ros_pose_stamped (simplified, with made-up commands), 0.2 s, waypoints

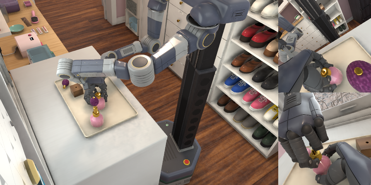R 509 127 35, -4 83 -55, 100 5 1, 52, tips 16 13 124, 24 80 125, 7 79 126, -10 43 56, -22 42 50. L 509 137 86, -1 0 -100, 94 35 -1, 20, tips 15 -30 124, 24 -63 125, 7 -67 125, -10 -43 56, -22 -42 51. Base. Camera 623 983 936, -25 -67 -70, -95 32 3
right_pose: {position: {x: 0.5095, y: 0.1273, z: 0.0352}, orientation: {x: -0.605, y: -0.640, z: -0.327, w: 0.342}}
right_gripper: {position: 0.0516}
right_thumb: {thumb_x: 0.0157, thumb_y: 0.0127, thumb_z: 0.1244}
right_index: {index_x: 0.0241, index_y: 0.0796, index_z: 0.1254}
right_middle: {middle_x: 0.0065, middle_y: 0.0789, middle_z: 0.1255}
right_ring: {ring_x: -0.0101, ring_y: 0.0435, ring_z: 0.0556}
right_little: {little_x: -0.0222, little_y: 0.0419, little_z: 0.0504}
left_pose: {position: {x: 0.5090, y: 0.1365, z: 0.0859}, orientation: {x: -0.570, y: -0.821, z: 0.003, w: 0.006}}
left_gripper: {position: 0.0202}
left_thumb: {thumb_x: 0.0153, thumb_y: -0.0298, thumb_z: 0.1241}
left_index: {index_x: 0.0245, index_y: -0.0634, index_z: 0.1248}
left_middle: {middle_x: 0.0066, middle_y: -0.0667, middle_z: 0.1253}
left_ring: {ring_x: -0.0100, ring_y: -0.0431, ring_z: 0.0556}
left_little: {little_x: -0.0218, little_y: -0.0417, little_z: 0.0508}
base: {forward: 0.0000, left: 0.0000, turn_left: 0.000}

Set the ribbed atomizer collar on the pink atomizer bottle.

right_pose: {position: {x: 0.5087, y: 0.1274, z: 0.0335}, orientation: {x: -0.605, y: -0.641, z: -0.327, w: 0.342}}
right_gripper: {position: 0.0361}
right_thumb: {thumb_x: 0.0157, thumb_y: 0.0497, thumb_z: 0.1144}
right_index: {index_x: 0.0230, index_y: 0.0626, index_z: 0.1224}
right_middle: {middle_x: 0.0057, middle_y: 0.0609, middle_z: 0.1196}
right_ring: {ring_x: -0.0104, ring_y: 0.0429, ring_z: 0.0558}
right_little: {little_x: -0.0216, little_y: 0.0415, little_z: 0.0507}
left_pose: {position: {x: 0.5096, y: 0.1359, z: 0.0861}, orientation: {x: -0.534, y: -0.845, z: 0.001, w: 0.004}}
left_gripper: {position: 0.0194}
left_thumb: {thumb_x: 0.0153, thumb_y: -0.0288, thumb_z: 0.1241}
left_index: {index_x: 0.0245, index_y: -0.0644, index_z: 0.1248}
left_middle: {middle_x: 0.0066, middle_y: -0.0677, middle_z: 0.1252}
left_ring: {ring_x: -0.0101, ring_y: -0.0433, ring_z: 0.0554}
left_little: {little_x: -0.0214, little_y: -0.0417, little_z: 0.0508}
